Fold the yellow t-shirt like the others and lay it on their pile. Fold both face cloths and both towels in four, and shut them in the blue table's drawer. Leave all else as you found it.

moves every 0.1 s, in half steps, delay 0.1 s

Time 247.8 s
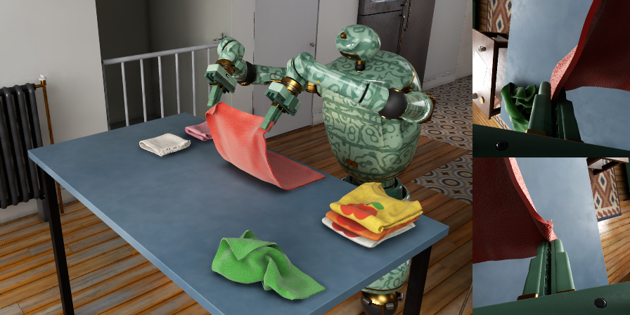C523 R475629659471571435443433452003e504625756 L516631609449575457557567548003e612615626

R473498474496500505500 L480500483496500505500
R473498474496500505500 L482500484
R474496475496500505500 L482496484496500505500
R473496479496500505500 L482496484496500505500
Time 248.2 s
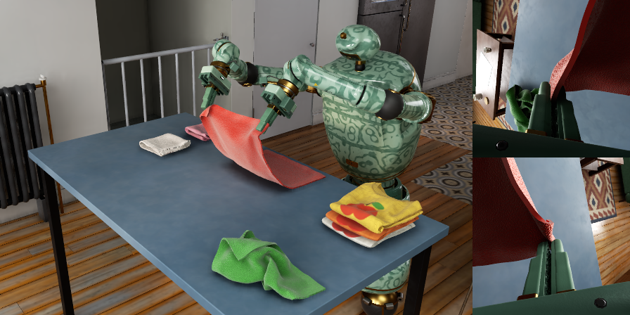C523 R469629653470569434445431453003e507625749 L512632606447572455555569547003e608617628

R483496488 L489498490
hold
hold
R502498501
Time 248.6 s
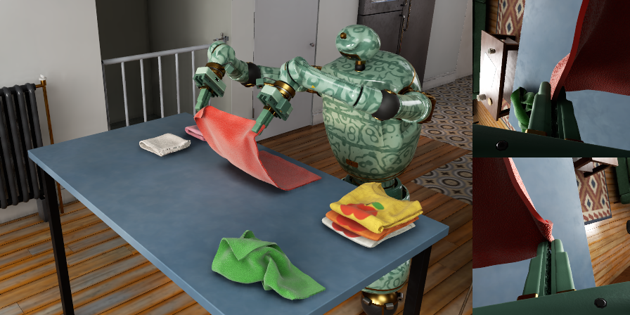C523 R466628650469567433446429454003e508624747 L509632604446571455554571546003e607617629

hold
hold
hold
hold
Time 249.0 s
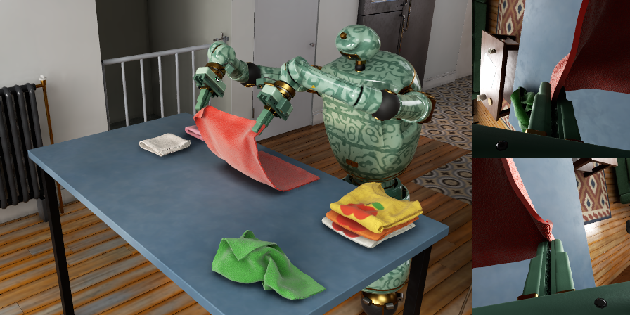C523 R466629650469567433446430454003e508624746 L510632604446571455554571546003e607617629

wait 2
R503510503500502500500 L502510501500500500500
R508526507504504499500 L504522499501500498500
R520536515509504499500 L504532499504500495500
R534538526509504497500 L510532503506500494500
